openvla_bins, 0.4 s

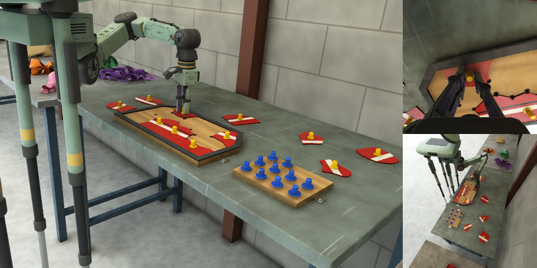R -62 -96 1308, -6 93 37, 47 36 -81, 19. Base. Camera 446, 6 -93 -37

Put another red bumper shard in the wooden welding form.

129 116 123 128 128 128 50 128 128 128
